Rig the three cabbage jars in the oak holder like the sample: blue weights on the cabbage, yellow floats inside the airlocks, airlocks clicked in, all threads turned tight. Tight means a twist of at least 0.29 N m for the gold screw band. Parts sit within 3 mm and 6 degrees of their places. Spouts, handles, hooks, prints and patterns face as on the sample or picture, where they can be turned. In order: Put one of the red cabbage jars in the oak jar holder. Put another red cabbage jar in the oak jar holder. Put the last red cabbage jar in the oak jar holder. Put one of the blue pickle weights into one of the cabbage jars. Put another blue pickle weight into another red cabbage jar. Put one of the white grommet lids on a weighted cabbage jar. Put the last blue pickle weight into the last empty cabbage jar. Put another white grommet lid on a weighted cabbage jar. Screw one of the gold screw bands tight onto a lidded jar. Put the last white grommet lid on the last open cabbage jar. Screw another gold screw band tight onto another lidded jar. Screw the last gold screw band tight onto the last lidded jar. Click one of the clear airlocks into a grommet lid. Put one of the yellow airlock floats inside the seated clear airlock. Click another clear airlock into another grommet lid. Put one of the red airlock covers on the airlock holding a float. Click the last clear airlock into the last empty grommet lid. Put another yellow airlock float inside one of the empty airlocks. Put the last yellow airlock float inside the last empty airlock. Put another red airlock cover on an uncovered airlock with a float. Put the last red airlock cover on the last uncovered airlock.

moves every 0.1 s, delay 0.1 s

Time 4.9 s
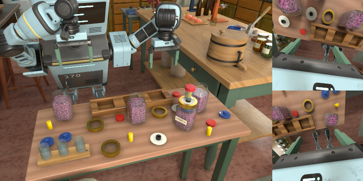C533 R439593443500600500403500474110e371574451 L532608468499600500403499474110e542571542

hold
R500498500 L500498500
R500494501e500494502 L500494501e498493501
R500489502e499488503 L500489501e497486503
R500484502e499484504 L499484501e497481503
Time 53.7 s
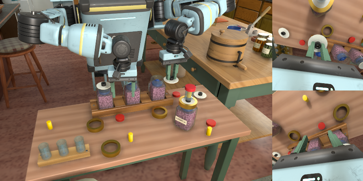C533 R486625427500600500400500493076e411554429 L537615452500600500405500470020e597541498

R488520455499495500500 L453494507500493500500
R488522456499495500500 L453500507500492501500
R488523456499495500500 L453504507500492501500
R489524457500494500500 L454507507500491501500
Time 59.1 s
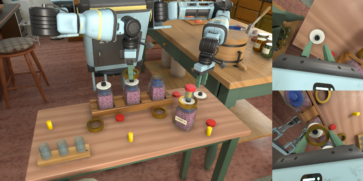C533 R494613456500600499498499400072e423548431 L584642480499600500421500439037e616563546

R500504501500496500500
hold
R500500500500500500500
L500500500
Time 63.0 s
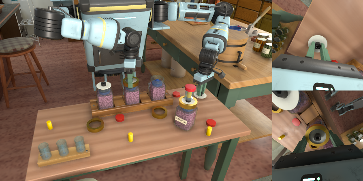C533 R495625458500600500520500598072e426549431 L585655479499600500422500438019e616566541

R498502501501555500500
R498502501501556500500
R499502501501555501500e504494502
R499502501501555501500
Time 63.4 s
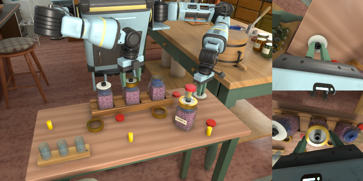C533 R494625458500600500586500551072e426548431 L585655479499600500422500438019e616566541

R499502502500555500500
R499502502500555500500
R499502501501553500500e502493502
R499502501501545500500
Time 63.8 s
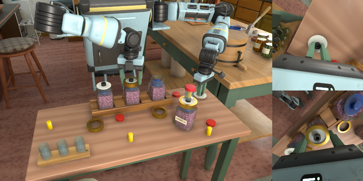C533 R494625458500600499595500470072e427545432 L585655479499600500422500438019e616566541

R499502501501534500511
R499501501500519500500
R500501501500506501500
hold
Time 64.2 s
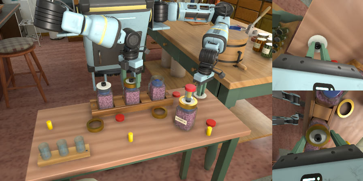C533 R494626458500600500568500427083e427543432 L585655479499600500422500438019e616566541

R500500500500497500500
R500500500500479500500
R500500500500460500500
R500500500500453500500
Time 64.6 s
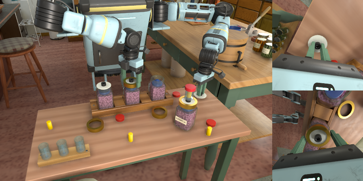C533 R494626458499600500577501437083e427544432 L585655479499600500422500438019e616566541

R500500500500451500500
R500500500500451500500
R500500500500450500500e498502499
R500500500500451500500
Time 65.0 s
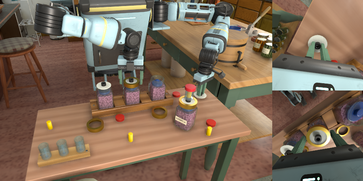C533 R494626458499600500600501505083e427547431 L585655479499600500422500438019e616566541

R500500500500451500500
R500500500500451500500
R500500500500451500500
R500500500500450500500e501502500
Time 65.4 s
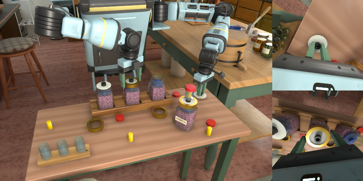C533 R494626458499600500570500571083e426549431 L585655479499600500422500438019e616566541

R500500500500451500500
R500500500500451500500
R500500500500453500500
R500500500500464500500
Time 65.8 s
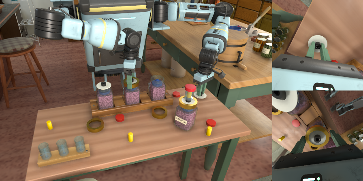C533 R494626458499600500503500600083e426550430 L585655479499600500422500438019e616566541

R500500500500477500500
R500500500500489500500
hold
R500500500500500500500
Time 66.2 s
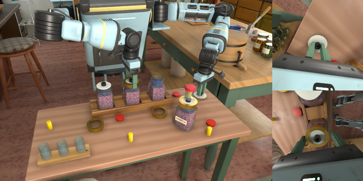C533 R494626458499600500464500593083e426551430 L585655479499600500422500438019e616566541

R500500500500500500482
hold
hold
hold
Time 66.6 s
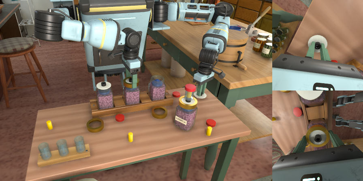C533 R494626458499600500464500593073e425551430 L585655479499600500422500438019e616566541

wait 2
R500501501500523500504e502497501
R500501501500546500500
R500501500500554500500
R500501500500554500500e501494501
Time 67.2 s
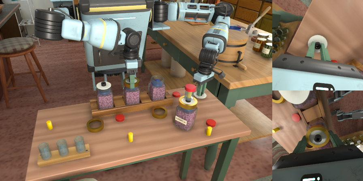C533 R494626458499600500498500600073e426550430 L585655479499600500422500438019e616566541

R500501500500554500500
R500501500500553500500
R499501500499555500500
R499501500500555500500e502493502
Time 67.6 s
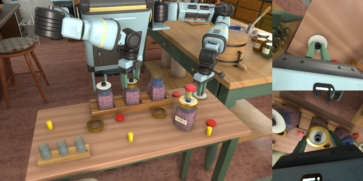C533 R494626458500600501564500577073e426549431 L585655479499600500422500438019e616566541

R499501500500554500500
R499501500500552501500
R499501500500541501500
R499501500500528500500
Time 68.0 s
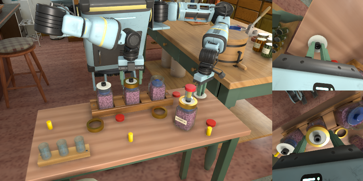C533 R495626458500600500600500496073e427547431 L585655479499600500422500438019e616566541

R498501500500519500500
R498501500500514500500e500495501
R498501500500512501500
R499501500500511501500
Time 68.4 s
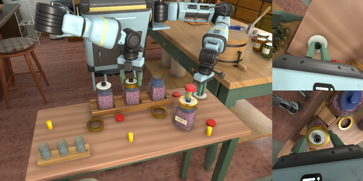C533 R495626458500600500594500466073e427545432 L585655479499600500422500438019e616566541

R498501500501511501500
R498500500501512500500
R498501501500512501500
R498501500500512501500
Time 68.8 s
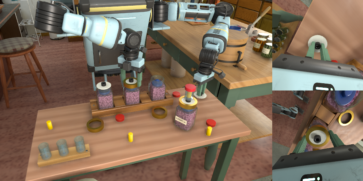C533 R495626458500600500586500449073e427545432 L585655479499600500422500438019e616566541

R499500500500498500500
hold
hold
hold
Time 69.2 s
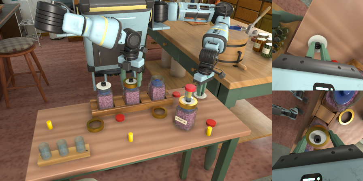C533 R495626458500600500585500447073e427545432 L585655479499600500422500438019e616566541

hold
R500500500500497500500
R500500500500494500513
hold
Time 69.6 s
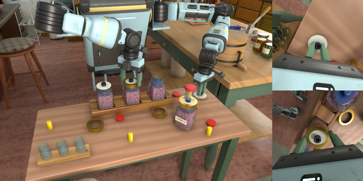C533 R495626458500600500586500450073e427545432 L585655479499600500422500438019e616566541

hold
hold
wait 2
R500491500 L499493500
R499483499500498500500 L495484499
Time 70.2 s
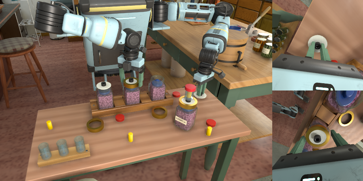C533 R495626458500600500588500452086e427545432 L585655479499600500422500438019e616566541

R498478498500493500500 L485474497
R494478495500486500503 L474468495
R484483484500477500500 L467465493
R474490473500471500500 L464465492
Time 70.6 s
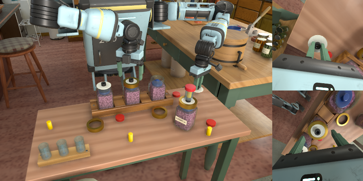C533 R493617457500600500594500466089e424541432 L577643477500600500422500438019e616564541

R467498466500471500500 L462466492e497485475
R465505465500474500500 L462468493e493482469
R465511465499476501500 L461469493
R466515465499477501500 L460470492
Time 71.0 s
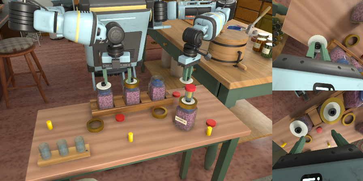C533 R480616444501600501600499503089e406544431 L563630475500600500422500438019e615558530

R468520466500478500500e468513503 L460471492
R469525468500478500500 L458473491
R472531471499477500500 L456476491
R476536475499477500500 L457481492e476481461
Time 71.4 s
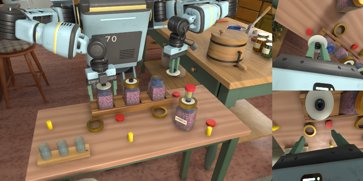C533 R464626428501600501591499541089e391550432 L542616471500600500422500438019e609550514

R481541481499478501500 L461490492e476485465
R486542487500480500500e497513500 L468501494e479494471
R493534493500484500500e499515500 L481510496
R499521496499490500500 L492514498
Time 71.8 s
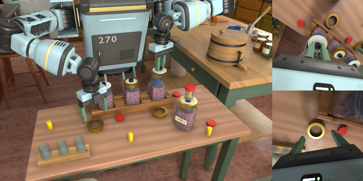C533 R456644420501600501574499567089e386559432 L527613468501600500422501438019e598544498

R499514501 L498512500
R501502499499499500500 L500503500
R500499500
hold
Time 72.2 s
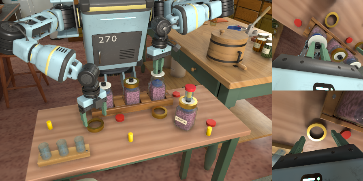C533 R457648419500600500570500572089e387563432 L526616468500600500422500438019e597546495

R500500500 L500501500
R500504499 L500505500
R499508499 L501509500
R498514499 L501511500
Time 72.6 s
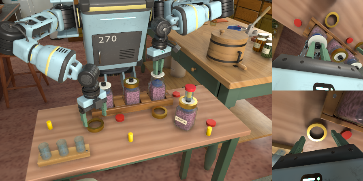C533 R456649419500600500570500572089e387563432 L526618468500600500422500438019e597546495

R499517499 L501511500
R500515499 L500509500
R500510499 L500507500
R500505500
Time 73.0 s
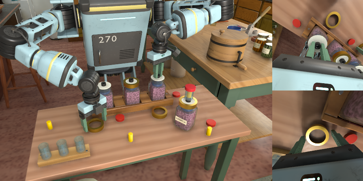C533 R456655419500600500570500572089e388567432 L526622468500600500422500438019e597549494

hold
L500501500
R500499500500500500472
hold
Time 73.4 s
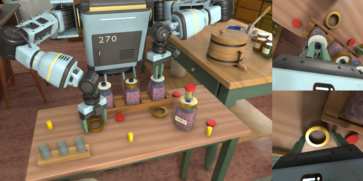C533 R456656419500600500570500572088e388568432 L526623468500600500422500438019e597550494

hold
hold
hold
hold
L500501500500500500515
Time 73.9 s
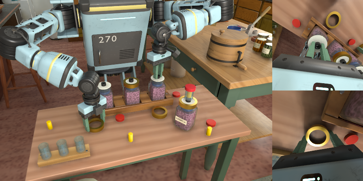C533 R456656419500600500570500572072e388567432 L526623468500600500422500438019e597550494

hold
hold
hold
R500495500 L500497500
